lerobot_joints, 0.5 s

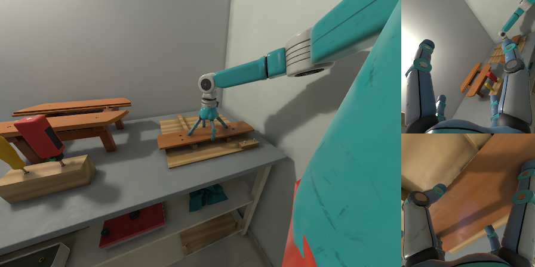R joints 37 62 -51 74 75 -72 -136, 458 -485 52, -1 1 -100, -87 50 1, 93, tips 0 -53 123, 94 0 111, 0 53 123, -89 0 115. L joints 38 55 22 94 -58 82 -119, 450 347 578, 34 -94 -7, -94 -34 5, 126, tips 0 73 123, 73 0 123, 0 -73 123, -73 0 123. Torso joints 550. Base. Head -49 31. Camera 135 -67 366, 56 -64 -52, -75 -66 0
{"right_j1.pos": 36.9, "right_j2.pos": 62.5, "right_j3.pos": -50.9, "right_j4.pos": 73.7, "right_j5.pos": 75.3, "right_j6.pos": -72.1, "right_j7.pos": -135.5, "right_grip.pos": 74, "right_thumb_x.pos": 0.0, "right_thumb_y.pos": -52.9, "right_thumb_z.pos": 123.2, "right_index_x.pos": 93.5, "right_index_y.pos": 0.0, "right_index_z.pos": 110.9, "right_middle_x.pos": 0.0, "right_middle_y.pos": 53.4, "right_middle_z.pos": 123.2, "right_ring_x.pos": -88.7, "right_ring_y.pos": 0.0, "right_ring_z.pos": 114.9, "left_j1.pos": 37.7, "left_j2.pos": 55.2, "left_j3.pos": 21.9, "left_j4.pos": 94.4, "left_j5.pos": -58.1, "left_j6.pos": 82.4, "left_j7.pos": -119.4, "left_grip.pos": 100, "left_thumb_x.pos": 0.0, "left_thumb_y.pos": 72.7, "left_thumb_z.pos": 123.1, "left_index_x.pos": 72.8, "left_index_y.pos": 0.0, "left_index_z.pos": 123.1, "left_middle_x.pos": 0.0, "left_middle_y.pos": -72.8, "left_middle_z.pos": 123.1, "left_ring_x.pos": -72.8, "left_ring_y.pos": 0.0, "left_ring_z.pos": 123.1, "t1.pos": 549.6, "forward.pos": 0.0, "left.pos": 0.0, "turn_left.pos": 0.0, "pan.pos": -48.6, "tilt.pos": 31.5}

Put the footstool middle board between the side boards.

{"right_j1.pos": 42.4, "right_j2.pos": 67.9, "right_j3.pos": -47.0, "right_j4.pos": 73.2, "right_j5.pos": 79.8, "right_j6.pos": -80.9, "right_j7.pos": -132.1, "right_grip.pos": 62, "right_thumb_x.pos": 0.0, "right_thumb_y.pos": -24.5, "right_thumb_z.pos": 118.5, "right_index_x.pos": 92.6, "right_index_y.pos": 0.0, "right_index_z.pos": 111.6, "right_middle_x.pos": 0.0, "right_middle_y.pos": 11.3, "right_middle_z.pos": 113.2, "right_ring_x.pos": -91.3, "right_ring_y.pos": 0.0, "right_ring_z.pos": 112.5, "left_j1.pos": 37.6, "left_j2.pos": 55.2, "left_j3.pos": 21.9, "left_j4.pos": 94.4, "left_j5.pos": -58.0, "left_j6.pos": 82.4, "left_j7.pos": -119.4, "left_grip.pos": 100, "left_thumb_x.pos": 0.0, "left_thumb_y.pos": 72.7, "left_thumb_z.pos": 123.1, "left_index_x.pos": 72.8, "left_index_y.pos": 0.0, "left_index_z.pos": 123.1, "left_middle_x.pos": 0.0, "left_middle_y.pos": -72.8, "left_middle_z.pos": 123.1, "left_ring_x.pos": -72.8, "left_ring_y.pos": 0.0, "left_ring_z.pos": 123.1, "t1.pos": 549.7, "forward.pos": 0.2, "left.pos": 0.0, "turn_left.pos": 0.0, "pan.pos": -48.6, "tilt.pos": 31.5}
